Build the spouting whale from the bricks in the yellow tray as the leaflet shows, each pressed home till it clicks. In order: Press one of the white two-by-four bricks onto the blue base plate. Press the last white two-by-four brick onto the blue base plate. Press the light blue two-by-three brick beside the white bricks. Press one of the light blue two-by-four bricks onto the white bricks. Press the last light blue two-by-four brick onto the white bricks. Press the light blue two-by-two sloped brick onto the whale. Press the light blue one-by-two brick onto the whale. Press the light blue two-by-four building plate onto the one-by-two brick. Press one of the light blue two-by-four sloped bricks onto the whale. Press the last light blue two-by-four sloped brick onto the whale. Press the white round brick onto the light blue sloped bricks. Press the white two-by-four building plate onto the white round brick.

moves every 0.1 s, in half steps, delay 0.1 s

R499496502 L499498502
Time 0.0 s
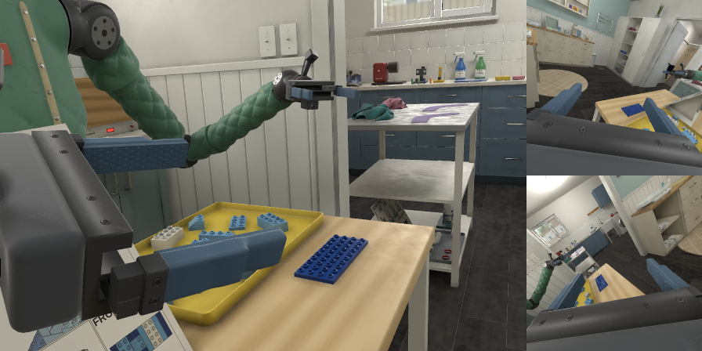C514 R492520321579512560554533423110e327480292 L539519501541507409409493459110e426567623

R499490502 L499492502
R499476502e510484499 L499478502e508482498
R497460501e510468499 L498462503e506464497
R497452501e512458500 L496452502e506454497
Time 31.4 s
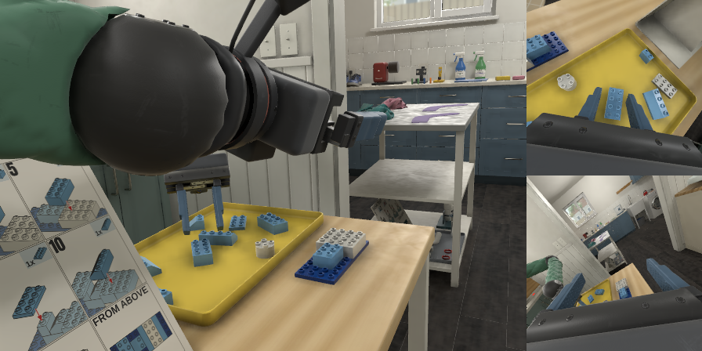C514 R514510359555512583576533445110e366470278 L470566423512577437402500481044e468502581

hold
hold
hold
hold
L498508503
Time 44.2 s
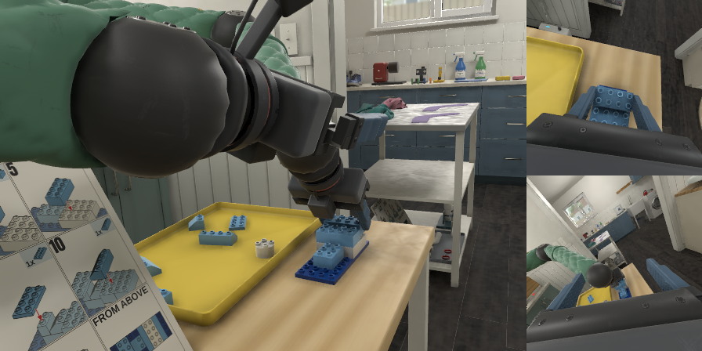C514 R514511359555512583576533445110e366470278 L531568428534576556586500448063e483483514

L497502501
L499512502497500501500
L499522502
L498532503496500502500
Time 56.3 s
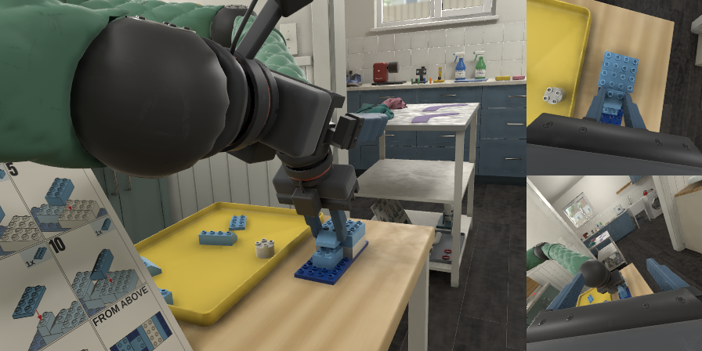C514 R514511359555512583576533445110e366470278 L522568414523589539586500449031e484480512

hold
L499502502
L498510503
L498516503497500501500
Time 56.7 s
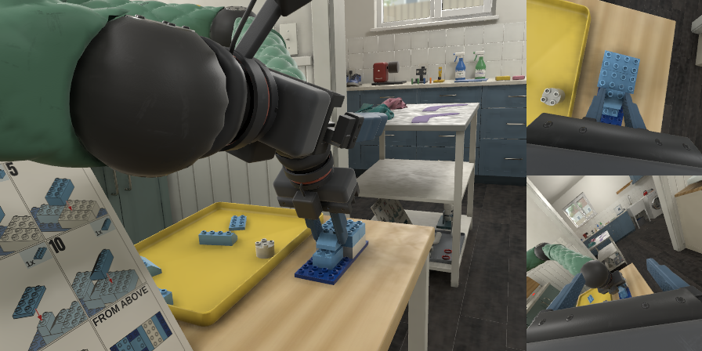C514 R514510359555512583576533445110e366470278 L522569415523589539586500449031e483481512

L498520503
L498522503
L498524503496500502500
hold
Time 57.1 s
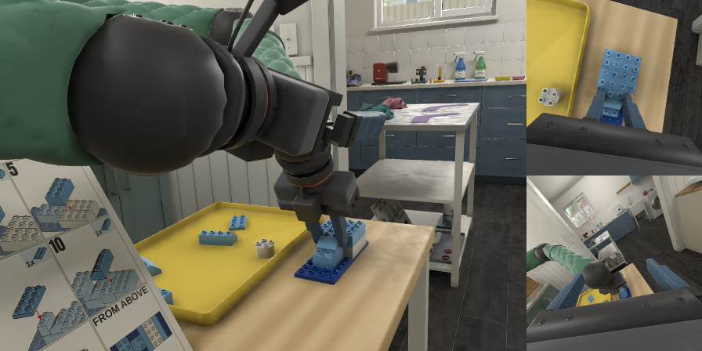C514 R513510359555512583576533445110e366470278 L522570415523589539586500449031e483482512

hold
L498512503499500502500
L498502503500500500513
L496500502
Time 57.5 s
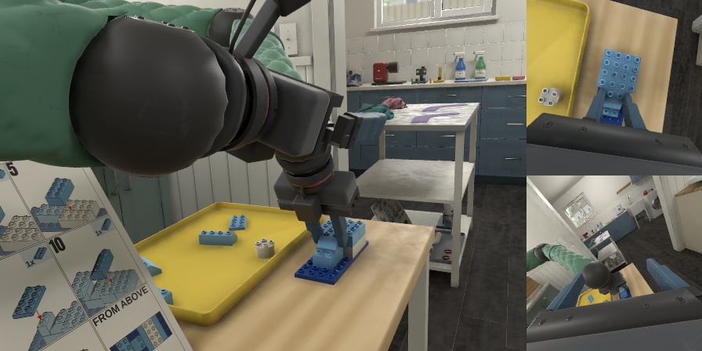C514 R514511359555512583576533445110e366470279 L522570415523589539586500449031e483482511

hold
hold
L496490502
L496476502
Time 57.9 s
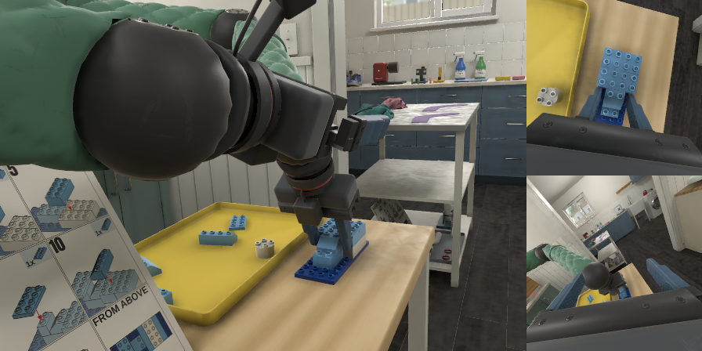C514 R514511359555512583576533444110e366470278 L522571415523589539586500449044e483482512

L491462499500502500500
L473462491499514502500
L455470483496528502500
L447480480495546504500
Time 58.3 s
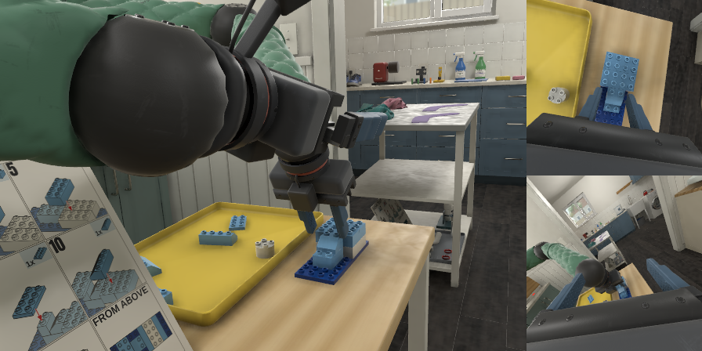C514 R514510359555512583576533444110e366470278 L520565414524589538584500446044e484479513

L448486479495558504503
L451492481495564504500e503484511
L456494481497564505500
L458496480498564503500
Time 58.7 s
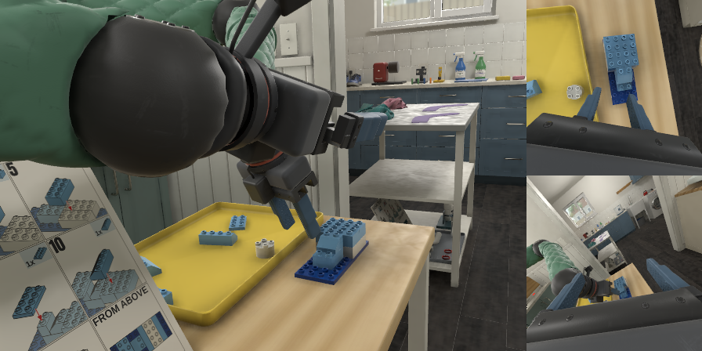C514 R514510359555512583576533445110e366470278 L509562409534591523557500418046e485474517

L460498481498564503500
L461498484499564502500
L461496484499564502500e501490510
L460496481500566500500e501488510
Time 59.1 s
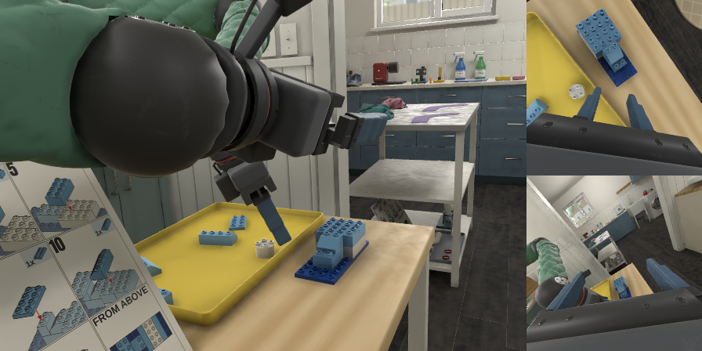C514 R514510359555512583576533445110e366470278 L501562405539592505514500401047e485471522

L462496482500566500500e501488510
L461498484498564499500
L462500485498564499500
L461500484498566496500e500496512
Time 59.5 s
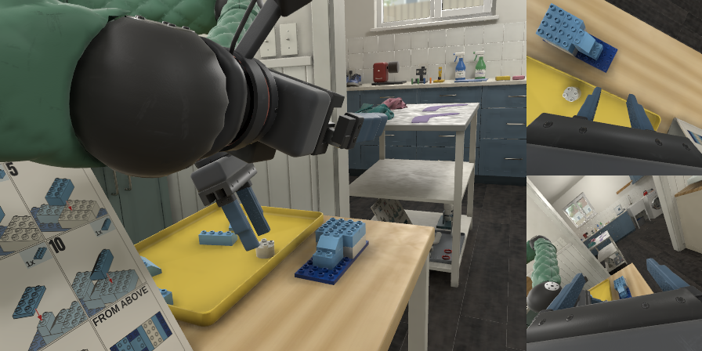C514 R514511359555512583576533445110e366470278 L493562400537592487467500406047e486467526

L461498484496566495500e500494512
L458498485494564494500e500494512
L459500487493564496500e500492512
L457498486493564496500
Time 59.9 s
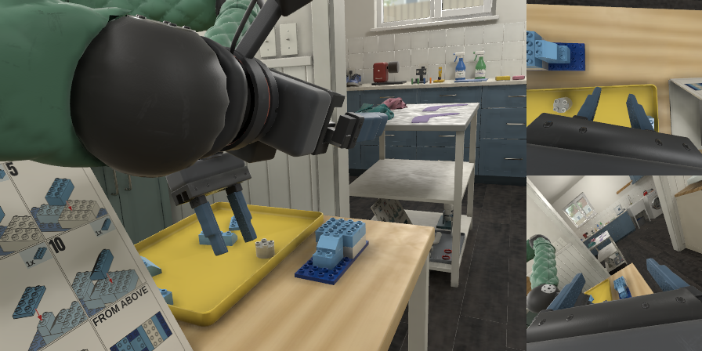C514 R514510359555512583576533445110e366470278 L485563397530590469427501432047e486465530

L457500486490566497500
L457500486489564498500e501490503
L457500486488564497500e501484494
Re516504505 L454500487487564499500e501478487
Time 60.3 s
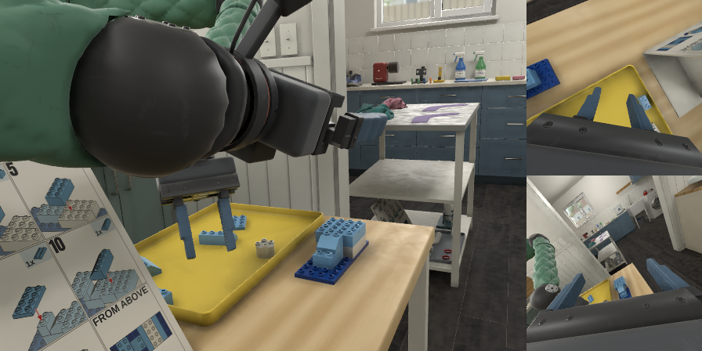C514 R514510359555512583576533445110e366470278 L477563393514587453404500472047e486462533

L452502488486562501500e500474477
L453502489486558501500e499474469
L459500487487550502500e501530494
L460504488488546505500e499606525
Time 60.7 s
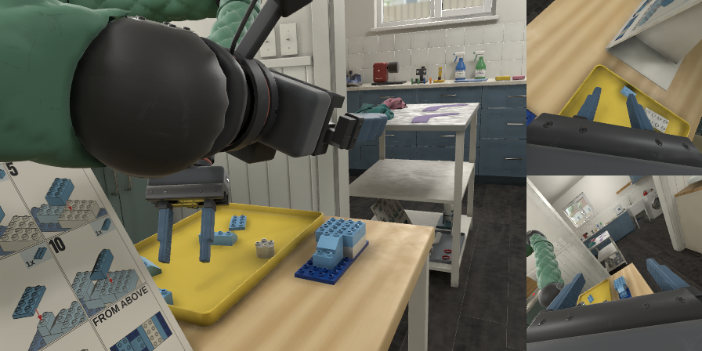C514 R514510359555512583576533445110e366470278 L467564390491582444401500516047e486455530

L457508494488546505500e495640536
L464508495490540506500
L471506494491530504500
L480506495495518501500
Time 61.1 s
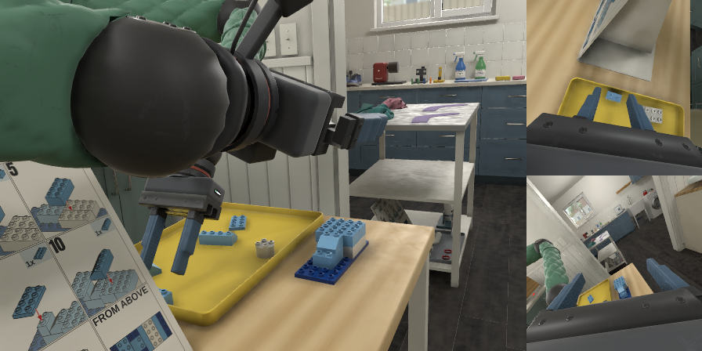C514 R514511359555512583576533444110e366470278 L460566388471577444411500546047e485474535

L489502498497508501500
hold
hold
hold
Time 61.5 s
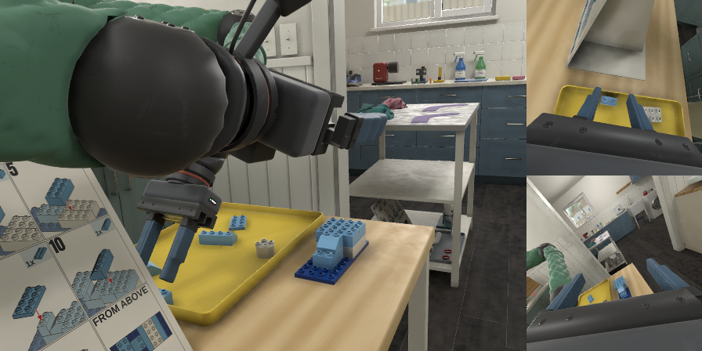C514 R514510359555512583576533445110e366470278 L457567387465575445415500553047e484481536

L502498501
L505498499501502498500
hold
hold
